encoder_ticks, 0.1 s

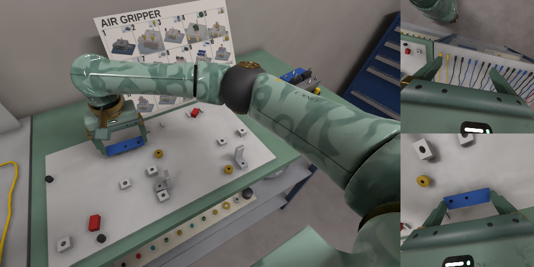R joints 86 8 -80 71 112 -113 103, 550 -15 896, 1 1 -100, 8 100 1, 99. L joints 37 146 -23 131 162 -85 32, 268 411 1123, 0 0 -100, 0 100 0, 110. Torso joints 286. Base. Head -29 49. Camera 156 -37 1318, 58 -32 -75, -48 -88 0
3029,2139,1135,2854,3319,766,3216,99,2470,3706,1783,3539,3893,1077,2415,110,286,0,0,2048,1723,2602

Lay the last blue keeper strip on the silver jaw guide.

3032,2244,1151,2967,3357,729,3229,89,2471,3708,1784,3538,3896,1075,2415,110,285,0,0,2048,1723,2602
